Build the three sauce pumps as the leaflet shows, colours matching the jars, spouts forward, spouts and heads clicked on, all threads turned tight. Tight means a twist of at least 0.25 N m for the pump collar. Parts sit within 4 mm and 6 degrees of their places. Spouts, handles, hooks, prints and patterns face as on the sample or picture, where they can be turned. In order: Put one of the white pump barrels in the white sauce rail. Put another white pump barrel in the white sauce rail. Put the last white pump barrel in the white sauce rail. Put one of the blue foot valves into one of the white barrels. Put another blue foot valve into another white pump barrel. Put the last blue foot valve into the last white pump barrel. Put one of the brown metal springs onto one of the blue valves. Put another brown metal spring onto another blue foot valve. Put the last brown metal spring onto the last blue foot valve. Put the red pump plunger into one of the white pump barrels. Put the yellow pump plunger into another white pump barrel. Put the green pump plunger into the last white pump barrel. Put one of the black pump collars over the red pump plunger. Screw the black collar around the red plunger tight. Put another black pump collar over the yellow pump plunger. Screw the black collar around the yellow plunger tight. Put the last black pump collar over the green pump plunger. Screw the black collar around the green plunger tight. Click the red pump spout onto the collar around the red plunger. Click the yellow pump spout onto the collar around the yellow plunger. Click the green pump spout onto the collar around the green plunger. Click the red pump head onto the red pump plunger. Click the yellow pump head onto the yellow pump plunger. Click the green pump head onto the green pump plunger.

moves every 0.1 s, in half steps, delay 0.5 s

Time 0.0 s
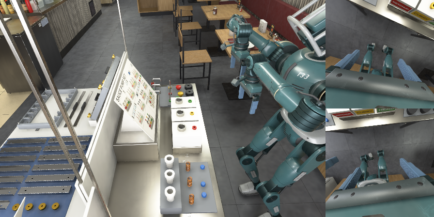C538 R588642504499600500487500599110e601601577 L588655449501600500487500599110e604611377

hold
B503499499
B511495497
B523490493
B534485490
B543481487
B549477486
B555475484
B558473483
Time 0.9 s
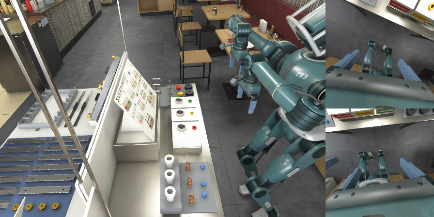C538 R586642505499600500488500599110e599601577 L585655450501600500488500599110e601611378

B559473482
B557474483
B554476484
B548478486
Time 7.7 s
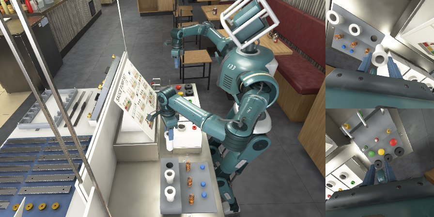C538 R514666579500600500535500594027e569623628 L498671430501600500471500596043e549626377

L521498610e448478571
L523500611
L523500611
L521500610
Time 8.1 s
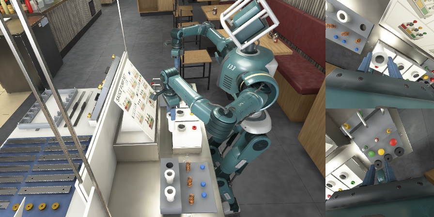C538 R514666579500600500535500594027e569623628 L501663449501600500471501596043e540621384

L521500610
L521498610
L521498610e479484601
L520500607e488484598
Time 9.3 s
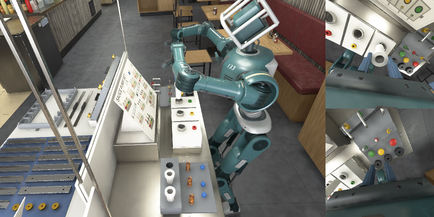C538 R514666579500600500535500594027e569623628 L513664516501600499471501596043e518613441

hold
L500508500
L502516501501500503500
L503520502
L503520499
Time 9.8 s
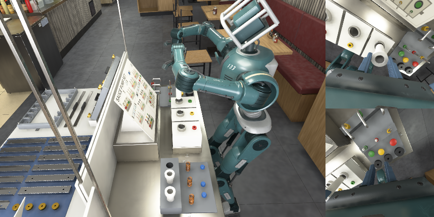C538 R514666579500600500535500594027e569623628 L514666518501600499471501596043e517614443

L501518498
L500514500
hold
hold
L500500500
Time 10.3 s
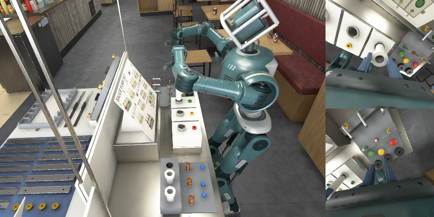C538 R514666579500600500535500594027e569623628 L514669518500600500471500596043e517615443

hold
L500502500
L500514500
L500530500
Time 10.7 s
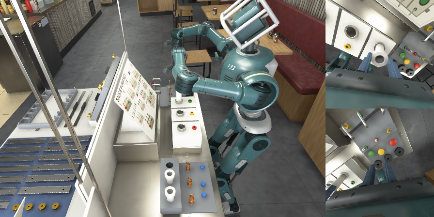C538 R514666579500600500535500594027e569623628 L514672518500600500471500596043e517617443

L500552500
L500570500
L502568501
L502556501
L502536501
L502522501
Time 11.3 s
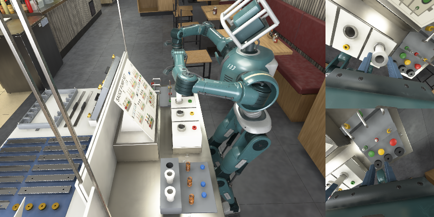C538 R514666579500600500535500594027e569623628 L514675518500600500471500596043e516618443

L500510500
hold
hold
L502504501501500498517
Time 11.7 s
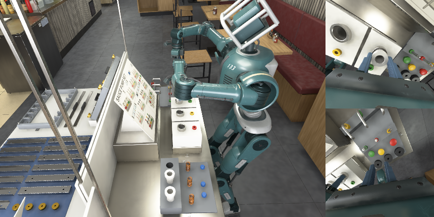C538 R514666579500600500535500594027e569623628 L514690518500600499471501596043e515626444

hold
hold
hold
L498498499
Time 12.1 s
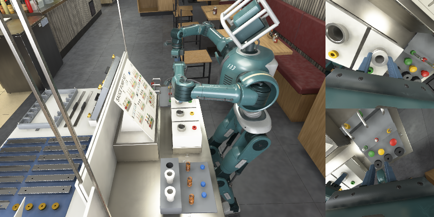C538 R514666579500600500535500594027e569623628 L514691518500600499471500596043e515627444

hold
L500490500
L500476500
L497462493
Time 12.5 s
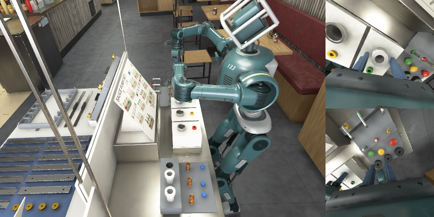C538 R514666579500600500535500594027e569623628 L514692518501600500471500596060e515627444

L496452481
L493460457
L488482427
L483498407500498500500
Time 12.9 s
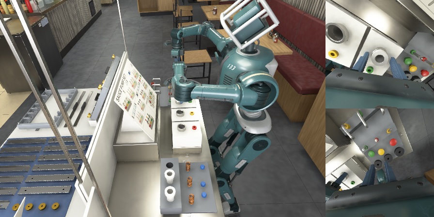C538 R514666579500600500535500594027e569623628 L514691518501600500471500596060e515627444

L482506397e516494400
L483506395e523498400
L481504394498498499500
L481506394
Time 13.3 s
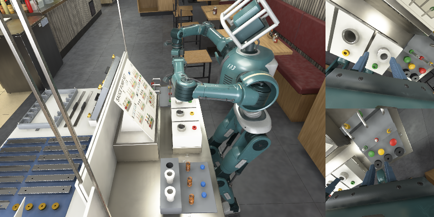C538 R514666579500600500535500594027e569623628 L513682509501600500471500596060e516622434

L481506394
L483506395498498499500
L481506394
L481506394
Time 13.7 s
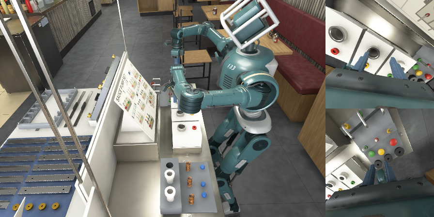C538 R514666579500600500535500594027e569623628 L509683486500600501469500595060e521622412

L481506394499498502500e561504430
L483508395
L483508395498498499500
L482510392
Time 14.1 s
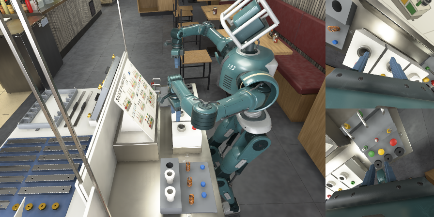C538 R514666579500600500535500594027e569623628 L506684466501600500468500595060e529624397

L481508394498498499500
L481508394
L481510394
L483512395500498500500
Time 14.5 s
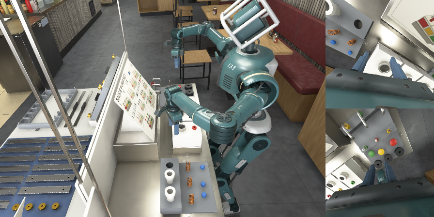C538 R514666579500600500535500594027e569623628 L503686443500600501467499595060e542626382

L481514394
L484522408497498501500
L489534430497498501500
L492540454e508504498
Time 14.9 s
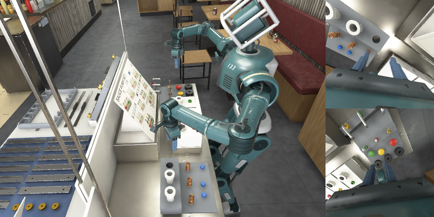C538 R514666579500600500535500594027e569623628 L499688420501600501466500594060e555629373

L495532478e500500500
L499518494
L502508501500500500500
hold
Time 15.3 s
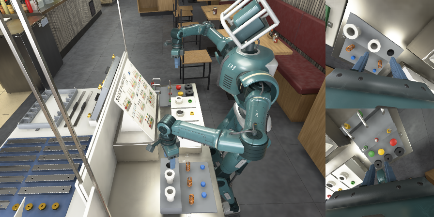C538 R514666579500600500535500594027e569623628 L496693398501600501465500594060e564632368

L499500502
hold
hold
L500500500
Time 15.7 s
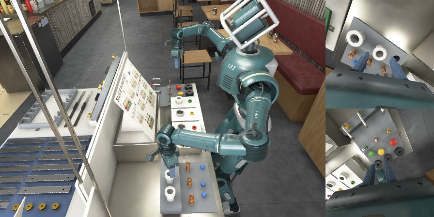C538 R514666579500600500535500594027e569623628 L495698395501600500465500594060e564633368

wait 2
L501514498
L501528498
L501534498
L500530500
L500522500
L500514500
hold
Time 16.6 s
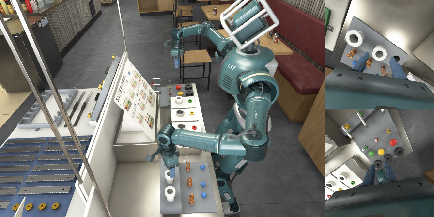C538 R514666579500600500535500594027e569623628 L495700395501600501464500593060e564633368

L500502500
L500500500500500500460
L500500500500500500460
L500500500500500500460
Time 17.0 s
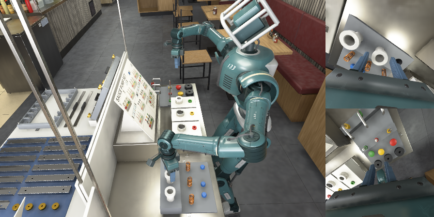C538 R514666579500600500535500594027e569623628 L495705395501600501464500593060e563634369

L500500500500500500460
L500500500500500500490
L500500500500500500490
L500496500500500500490
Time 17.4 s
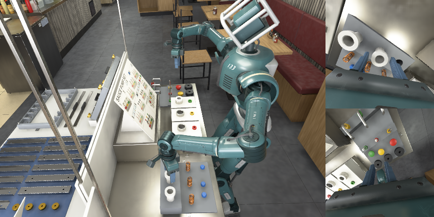C538 R514666579500600500535500594027e569623628 L495706395501600501464500593053e563635369

L500482500
L500464500
L500440500
L499420502
L503416517
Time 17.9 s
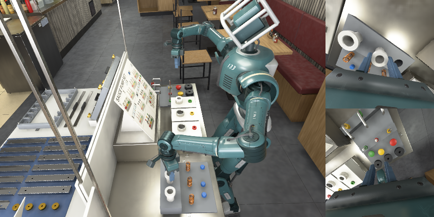C538 R514666579500600500535500594027e569623628 L495706395501600500464500593043e563635369

L507420536
L512432565500498500500e486478507
L516446588e475476512
L520452597e467478517
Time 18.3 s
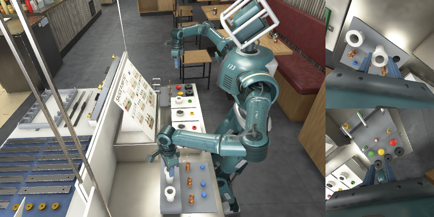C538 R514666579500600500535500594027e569623628 L495696395501600500465500593043e564633368

L520454600e462478521
L522456601e456478526
L523460604e452472533
L521464603
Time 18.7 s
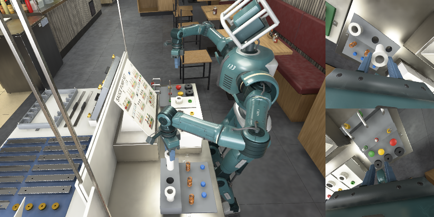C538 R514666579500600500535500594027e569623628 L497680405500600500464500593043e563629369

L521468605
L520474607
L522480608
L523488606e446472563
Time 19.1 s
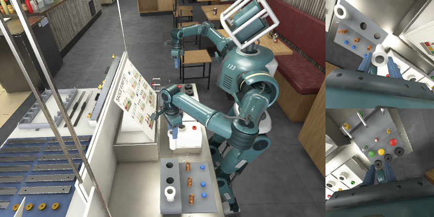C538 R514666579500600500535500594027e569623628 L502670427501600500464501593043e555624373

L524492609e448470571
L524494609e450474579
L523498606e453482582
L521504595e461486577
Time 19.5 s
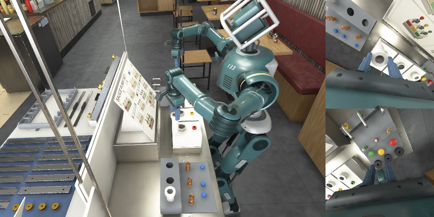C538 R514666579500600500535500594027e569623628 L506664450501600499464501593043e543618383

L516512578e470492567
L510516550502502501500
L503518524
L502512508
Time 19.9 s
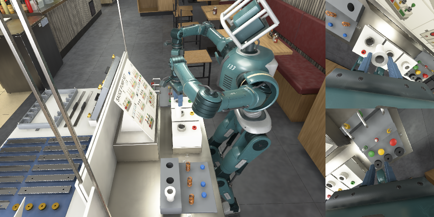C538 R514666579500600500535500594027e569623628 L511662473501600499464502593043e531612399

hold
hold
hold
hold
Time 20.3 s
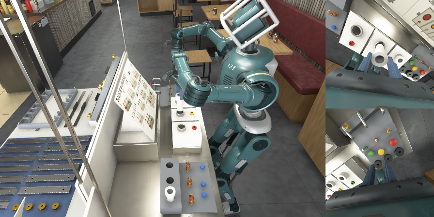C538 R514666579500600500535500594027e569623628 L513665488501600499465501594043e524610413

L500508500
L501516498
L501520498
L500520500
L500518500
L502514501
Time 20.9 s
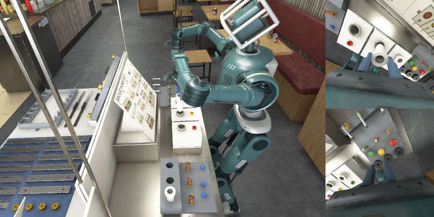C538 R514666579500600500535500594027e569623628 L514666488501600500465501594043e523611414

hold
L500502500
hold
hold
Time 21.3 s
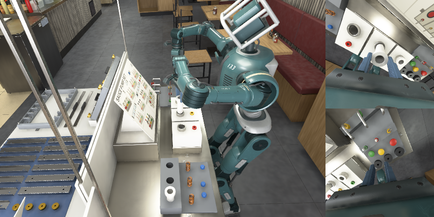C538 R514666579500600500535500594027e569623628 L514670488501600499465501594043e522613414

L500514500
L500532500
L500554500
L502568501
L502566501
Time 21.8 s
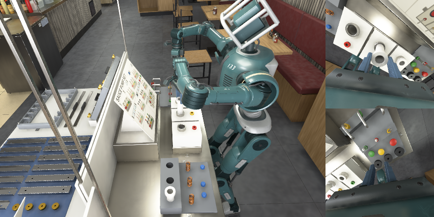C538 R514666579500600500535500594027e569623628 L514672488501600499465501594043e522614414

L502556501
L502538501e497514505
L500522500
hold
